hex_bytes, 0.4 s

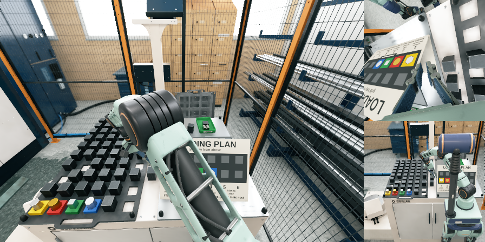R -127 546 471, 43 90 -2, -90 43 2, 14. Base. Camera 705, 0 54 84, 100 0 0

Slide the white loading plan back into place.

80379382C800800800E69800800800
